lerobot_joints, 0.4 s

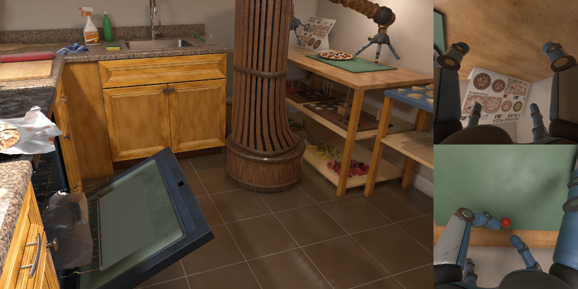R joints 49 67 -87 74 67 -86 2, 775 -382 847, 0 1 -100, 92 40 0, 36, tips 0 -28 163, 146 0 157, 0 28 163, -141 -2 162. L joints 26 11 -24 125 -1 -99 -37, 686 302 946, 58 10 -81, -68 60 -42, 195, tips 0 110 179, 110 0 179, 0 -110 179, -110 0 179. Torso joints 368. Base. Camera -1848 -1466 1353, 61 66 -43, 74 -68 0
{"right_j1.pos": 48.8, "right_j2.pos": 67.2, "right_j3.pos": -87.2, "right_j4.pos": 74.1, "right_j5.pos": 67.4, "right_j6.pos": -86.1, "right_j7.pos": 1.7, "right_grip.pos": 18, "right_thumb_x.pos": 0.0, "right_thumb_y.pos": -27.6, "right_thumb_z.pos": 163.0, "right_index_x.pos": 145.9, "right_index_y.pos": -0.2, "right_index_z.pos": 157.5, "right_middle_x.pos": 0.1, "right_middle_y.pos": 27.7, "right_middle_z.pos": 162.6, "right_ring_x.pos": -140.8, "right_ring_y.pos": -2.3, "right_ring_z.pos": 162.2, "left_j1.pos": 25.8, "left_j2.pos": 11.0, "left_j3.pos": -23.5, "left_j4.pos": 125.1, "left_j5.pos": -0.8, "left_j6.pos": -99.3, "left_j7.pos": -36.7, "left_grip.pos": 100, "left_thumb_x.pos": 0.0, "left_thumb_y.pos": 109.8, "left_thumb_z.pos": 178.8, "left_index_x.pos": 109.7, "left_index_y.pos": 0.0, "left_index_z.pos": 178.9, "left_middle_x.pos": 0.0, "left_middle_y.pos": -109.7, "left_middle_z.pos": 178.8, "left_ring_x.pos": -109.8, "left_ring_y.pos": 0.0, "left_ring_z.pos": 178.8, "t1.pos": 368.3, "forward.pos": 0.0, "left.pos": 0.0, "turn_left.pos": 0.0}

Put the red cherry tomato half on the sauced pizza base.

{"right_j1.pos": 48.6, "right_j2.pos": 67.2, "right_j3.pos": -87.3, "right_j4.pos": 73.7, "right_j5.pos": 67.3, "right_j6.pos": -85.9, "right_j7.pos": 1.2, "right_grip.pos": 18, "right_thumb_x.pos": 0.0, "right_thumb_y.pos": -27.7, "right_thumb_z.pos": 163.0, "right_index_x.pos": 146.0, "right_index_y.pos": -0.2, "right_index_z.pos": 157.4, "right_middle_x.pos": 0.1, "right_middle_y.pos": 27.4, "right_middle_z.pos": 162.5, "right_ring_x.pos": -148.1, "right_ring_y.pos": 1.6, "right_ring_z.pos": 155.6, "left_j1.pos": 25.7, "left_j2.pos": 11.0, "left_j3.pos": -23.6, "left_j4.pos": 125.0, "left_j5.pos": -0.8, "left_j6.pos": -99.2, "left_j7.pos": -36.6, "left_grip.pos": 100, "left_thumb_x.pos": 0.0, "left_thumb_y.pos": 109.8, "left_thumb_z.pos": 178.8, "left_index_x.pos": 109.7, "left_index_y.pos": 0.0, "left_index_z.pos": 178.9, "left_middle_x.pos": 0.0, "left_middle_y.pos": -109.7, "left_middle_z.pos": 178.8, "left_ring_x.pos": -109.8, "left_ring_y.pos": 0.0, "left_ring_z.pos": 178.8, "t1.pos": 368.3, "forward.pos": 0.1, "left.pos": 0.0, "turn_left.pos": 0.0}
